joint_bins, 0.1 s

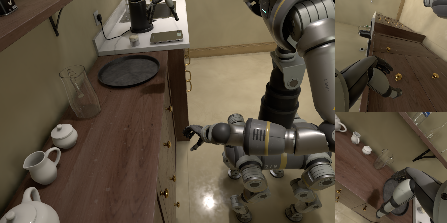R joints 106 20 -68 108 65 -107 79, 532 18 597, 0 0 -100, 100 0 0, 81, tips 13 -10 103, 18 89 104, 3 90 105, -11 90 102, -24 88 86. L joints -6 46 -10 109 77 -38 -92, 459 244 174, 58 -1 -81, -13 99 -10, 50, tips 13 -8 105, 18 -70 105, 4 -71 105, -10 -71 102, -23 -73 91. Torso joints 261. Camera 457 884 860, 10 -77 -63, -99 -4 -11

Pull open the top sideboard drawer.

128 128 128 128 128 128 128 255 128 128 128 128 128 128 128 128 128 128 128 128 128 128 128 136 119 118 123 118 130 121 159 128 128 128 128 128 128 128 128 128 128 128 128 128 128 128 128
